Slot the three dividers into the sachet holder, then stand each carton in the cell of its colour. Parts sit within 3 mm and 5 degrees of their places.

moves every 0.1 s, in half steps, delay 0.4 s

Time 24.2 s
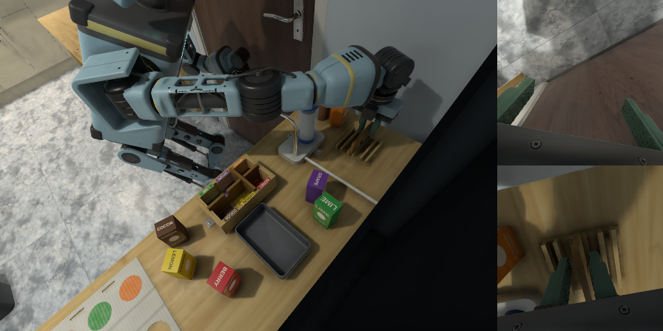C554 R567646377501600501571500430024e491587359 L466697501499600499497501600110e399659536

R500500500500502500476
hold
hold
hold
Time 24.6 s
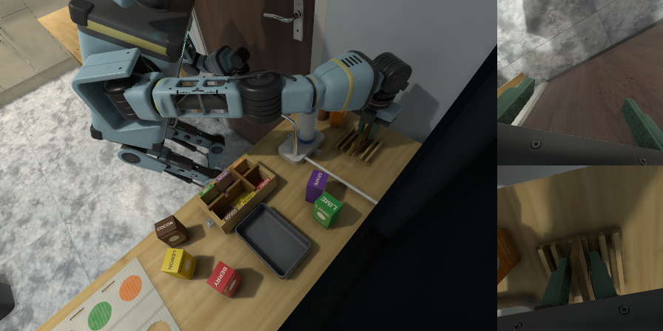C554 R567647377501600501571500430024e491587359 L466697501499600499497501600110e399659536

R500496500
R500474500
R496448498
R482420490500508500500
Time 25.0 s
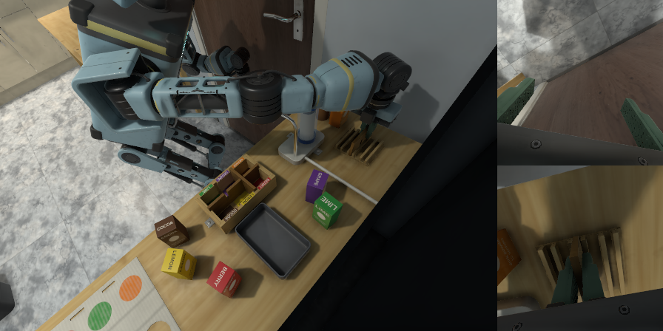C554 R567647377501600501571500429007e491587359 L466697501499600499497501600110e399659536

R464402481500516500500
R447402473500524500500e470438413
R431414467500530502500e458444409
R419424460502536502500e450456405
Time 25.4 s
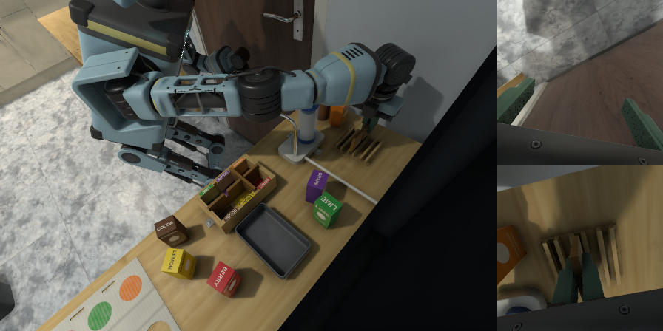C554 R566637376501600500569500428007e491582355 L466697501499600499497501600110e399659536

R413430456502540502500e440464407
R407436452502542502500e436470413
R403442450500544502500e428476417
R399454450500546502500e425484423
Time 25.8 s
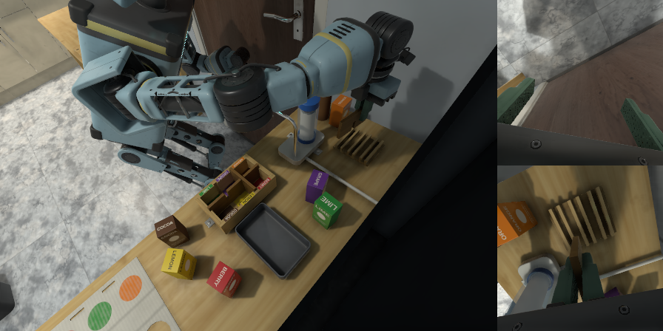C554 R554620370501600500555499416007e485572340 L466697501499600499497501600110e399659536

R397462448500546502500
R393476446502548502500
R391492446502548502500
R391508446500550502500
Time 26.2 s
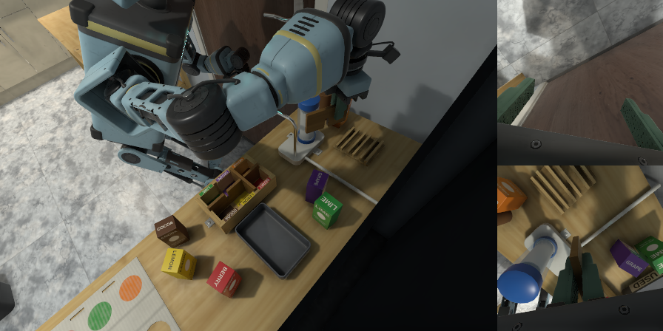C554 R534606359502600500526500403007e470565320 L466697501499600499497501600110e399660536

R395520446500548502500
R397536448500546504500
R397546448500546502500
R401556450500544502500
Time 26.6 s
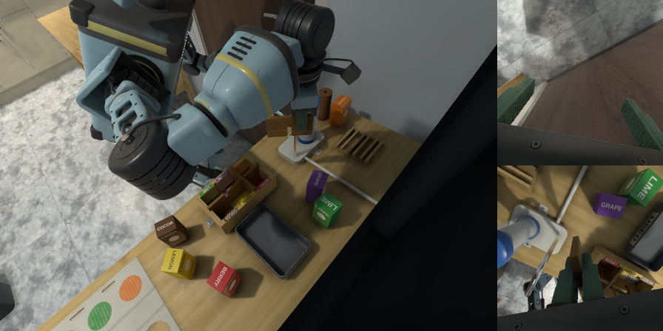C554 R507603346502600500485500401007e447568301 L466697501499600499497501600110e399660536

R405560452502542502500
R411564454500540502500
R419560458500536502500
R437548469500528502500
